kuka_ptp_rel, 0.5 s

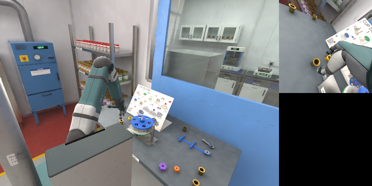R joints 50 35 116 -8 0, 419 -407 77, -1 0 -100, 65 -76 0, 32, tips 15 14 125, 15 78 125, 6 44 74. Torso joints 718. Base. Camera -417 87 729, 72 -57 -40, -61 -79 5

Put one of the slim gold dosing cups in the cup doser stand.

PTP_REL {A1 -0.54, A2 2.15, A3 -1.06, A4 -0.91, A5 0.11}
GRIP(32.1)
SET_thumb({thumb_x 0.4, thumb_y 2.1, thumb_z 0.0})
SET_index({index_x 0.2, index_y -2.3, index_z 1.0})
